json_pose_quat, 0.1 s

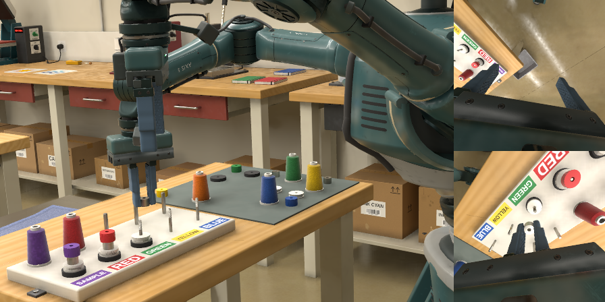R 506 -176 100, 0 0 -100, 93 38 0, 17. L 448 130 280, 0 0 -100, 0 100 0, 110. Base. Camera 339 1143 479, 1 -98 -22, -100 0 -5
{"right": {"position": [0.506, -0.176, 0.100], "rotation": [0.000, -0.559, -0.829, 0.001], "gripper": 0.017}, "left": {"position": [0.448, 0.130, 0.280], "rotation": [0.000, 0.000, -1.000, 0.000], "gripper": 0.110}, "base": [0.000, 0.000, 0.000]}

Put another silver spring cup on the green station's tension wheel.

{"right": {"position": [0.513, -0.155, 0.091], "rotation": [0.000, -0.559, -0.829, -0.002], "gripper": 0.000}}
